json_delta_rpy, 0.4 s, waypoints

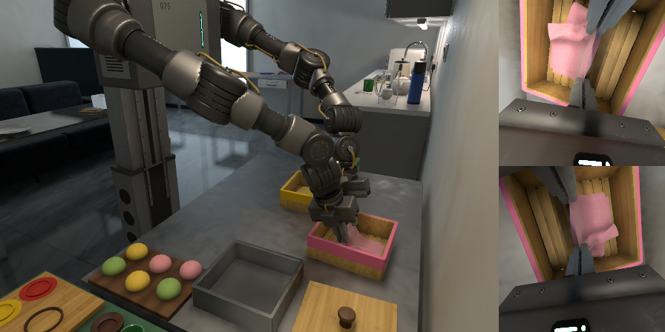R 643 -10 62, 27 26 -93, 96 1 28, 2. L 640 81 63, 27 -14 -95, -96 -2 -27, 2. Base. Camera 814 -727 548, -50 78 -38, 84 53 -1

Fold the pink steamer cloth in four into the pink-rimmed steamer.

{"right": {"position": {"x": -22.7, "y": 0.1, "z": -20.4}, "rotation": {"roll": -0.2, "pitch": 4.8, "yaw": 0.0}, "grip": 0.05}, "left": {"position": {"x": -22.1, "y": -0.2, "z": -20.3}, "rotation": {"roll": 0.1, "pitch": 4.6, "yaw": 0.0}, "grip": 0.04}}
